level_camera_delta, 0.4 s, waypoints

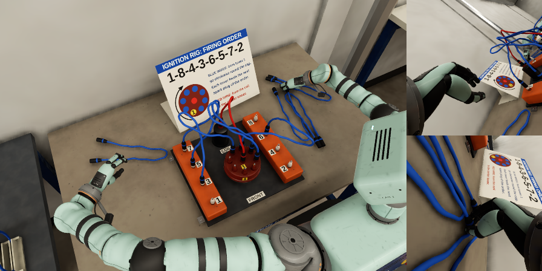R 357 1038 963, -14 86 48, -99 -9 -12, 12, tips 13 27 104, 20 51 105, 5 52 105. L -274 811 445, 30 66 69, -30 75 -59, 22, tips 13 -22 105, 20 -57 105, 5 -57 105. Base. Camera 1052, -2 83 56, 100 3 0

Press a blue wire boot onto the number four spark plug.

R502490494500498500488t500506499i500495499m500496499 L500500501t500500500i500500500m500500500
